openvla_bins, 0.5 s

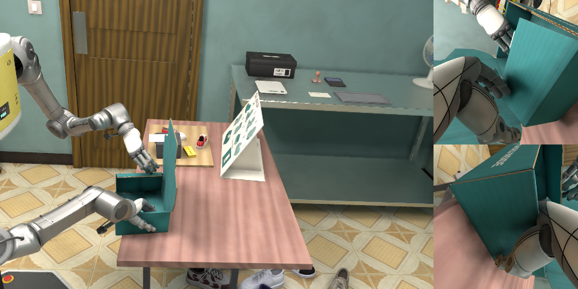R -218 279 1399, 58 66 47, -18 -46 87, 7, tips 17 39 133, 25 60 134, 7 64 134, -11 62 131. L -251 79 1559, 59 65 48, -20 -45 87, 58, tips 12 -13 134, 24 -85 135, 6 -90 135, -11 -89 131. Base. Camera 922, 8 -89 -45

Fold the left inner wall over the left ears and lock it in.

128 128 128 128 128 128 0 128 128 128 128 128 128 128 128 128 128 128 128 125 172 148 128 128 128 117 129 119 127 128 134 128 129 131 128 128 134 128 128 128 128
